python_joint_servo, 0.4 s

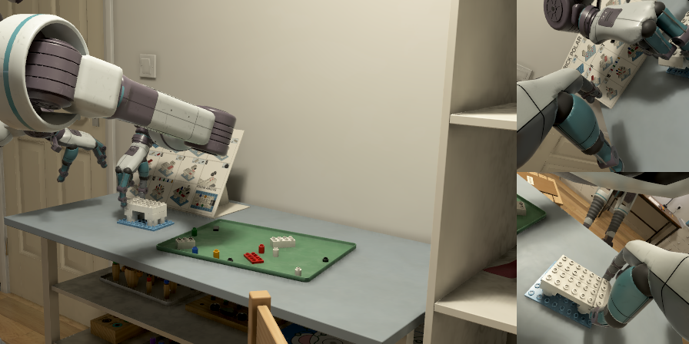R joints 97 24 -80 79 104 -103 -113, 669 -38 71, 0 0 -100, -98 18 0, 37, tips 22 19 153, 22 97 155, 9 56 79. L joints 77 52 -67 129 13 -74 40, 679 148 142, 40 26 -88, -84 48 -24, 119, tips 22 14 152, 30 -130 154, 6 -130 154. Torso joints 430. Camera -1048 -1081 567, 92 34 -20, 35 -94 3
right.servo_j([1.691, 0.415, -1.397, 1.376, 1.824, -1.800, -1.966])
right.gripper.move(0.037)
right.move_thumb(0.022, 0.019, 0.153)
right.move_index(0.022, 0.097, 0.155)
right.move_middle(0.009, 0.056, 0.079)
left.servo_j([1.340, 0.907, -1.165, 2.258, 0.223, -1.287, 0.693])
left.gripper.move(0.119)
left.move_thumb(0.022, 0.014, 0.152)
left.move_index(0.030, -0.130, 0.154)
left.move_middle(0.006, -0.130, 0.154)
torso.move(0.430)

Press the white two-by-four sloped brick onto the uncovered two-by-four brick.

right.servo_j([1.687, 0.413, -1.398, 1.369, 1.819, -1.798, -1.972])
right.gripper.move(0.022)
right.move_thumb(0.023, 0.041, 0.150)
right.move_index(0.025, 0.075, 0.151)
right.move_middle(0.009, 0.055, 0.079)
left.servo_j([1.340, 0.907, -1.165, 2.257, 0.224, -1.287, 0.693])
